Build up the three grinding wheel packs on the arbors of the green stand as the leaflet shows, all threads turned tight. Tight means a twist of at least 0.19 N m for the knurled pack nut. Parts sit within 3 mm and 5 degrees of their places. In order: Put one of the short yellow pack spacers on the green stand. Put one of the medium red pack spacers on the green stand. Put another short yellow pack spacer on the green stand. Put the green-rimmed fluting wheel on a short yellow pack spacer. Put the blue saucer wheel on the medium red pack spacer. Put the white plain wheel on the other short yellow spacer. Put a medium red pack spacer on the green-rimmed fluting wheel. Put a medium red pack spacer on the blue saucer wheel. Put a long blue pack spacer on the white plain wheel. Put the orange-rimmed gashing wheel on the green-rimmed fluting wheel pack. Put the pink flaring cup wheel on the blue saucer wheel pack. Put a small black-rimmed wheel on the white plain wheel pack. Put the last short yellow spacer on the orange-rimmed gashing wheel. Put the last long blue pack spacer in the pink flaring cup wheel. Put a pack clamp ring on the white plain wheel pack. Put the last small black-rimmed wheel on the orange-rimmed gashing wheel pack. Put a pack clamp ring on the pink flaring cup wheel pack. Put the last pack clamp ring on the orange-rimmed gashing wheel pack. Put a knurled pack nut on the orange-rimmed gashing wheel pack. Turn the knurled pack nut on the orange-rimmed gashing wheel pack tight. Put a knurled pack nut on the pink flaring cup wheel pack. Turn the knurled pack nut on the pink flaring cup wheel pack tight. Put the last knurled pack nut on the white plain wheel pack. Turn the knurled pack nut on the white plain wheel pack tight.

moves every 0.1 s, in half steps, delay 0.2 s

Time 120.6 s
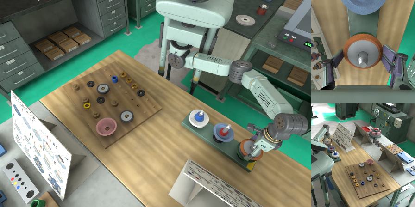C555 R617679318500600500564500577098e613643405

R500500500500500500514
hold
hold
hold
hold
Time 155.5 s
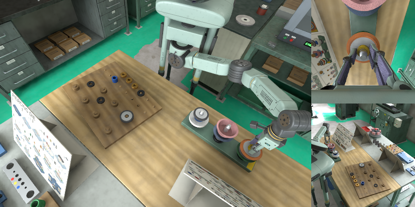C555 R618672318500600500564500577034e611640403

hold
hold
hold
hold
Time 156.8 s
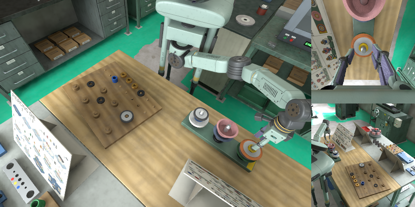C555 R612657321500600500564500577052e608632405

R410500566
R408500565
R410502566
R410502566
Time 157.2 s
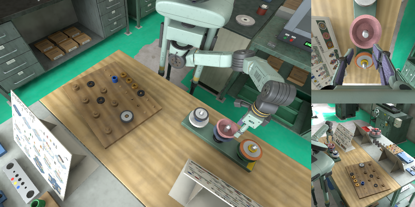C555 R596656333501600499564500577053e615632414

R410502566e509504513
R410500566
R408500565
R410500566e497500494
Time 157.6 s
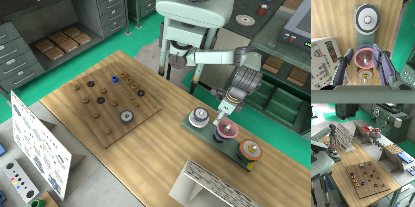C555 R577656347501600499564500577053e618631419

R408502565
R410506564e490500481
R408508564e485496478
R406512563e479498469
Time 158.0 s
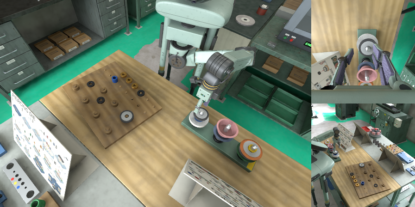C555 R555656363501600499564500577053e616630418

R408514562e476492469
R410518560e470488466
R406522561e463494455
R408524560e458498449
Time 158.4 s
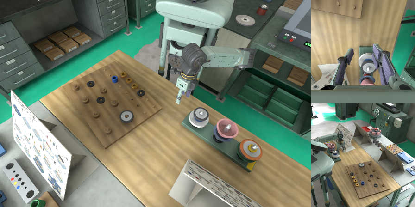C555 R535658377501600499564500577053e611628412

R408526560
R408526560e442488449
R408526560e431500437
R409526558e418512428
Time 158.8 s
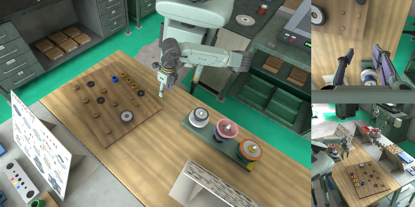C555 R518663388501600500564500577053e603626404

R409528558e406520424
R406528559e399510436
R409526558e395504449
R411526558e387510454
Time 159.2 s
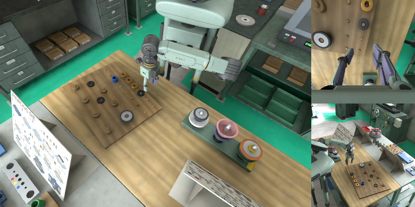C555 R496669402501600500564500577053e580627386

R411526556e380524455
R409526558e377518469
R409526558e376522479
R409526558e378516491
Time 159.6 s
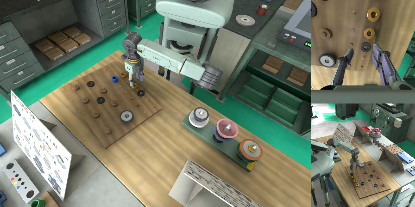C555 R479674413501600500564500577053e560629379

R411526556e387506505
R411526556e384522508
R424522547e402526510
R443516536
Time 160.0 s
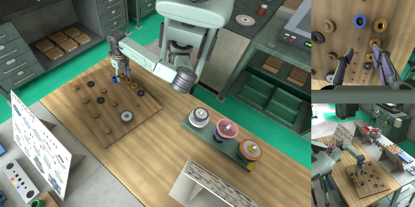C555 R459680426501600500564499577053e534631377

R463510522
R480506512
R490502503
hold
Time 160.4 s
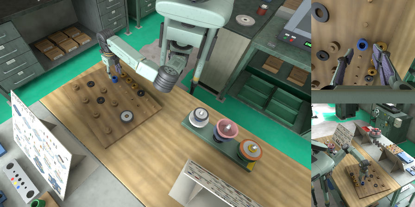C555 R447683434501600500564500577053e517634380

R500500500
hold
hold
R500516500
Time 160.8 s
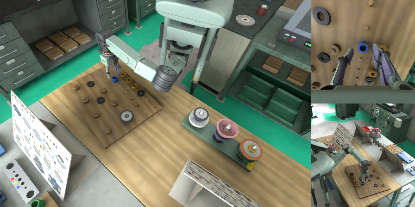C555 R445684435500600500564500577053e517634381

R500530500
R500534500
R500528500
R500516500
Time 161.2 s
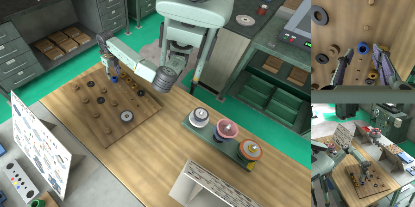C555 R445687435500600500564500577053e516636380

hold
R500500500
R500500500500500500470
hold
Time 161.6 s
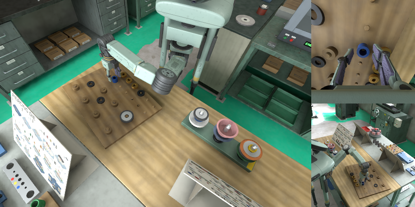C555 R445691435500600500564500577053e516637379

hold
hold
hold
hold
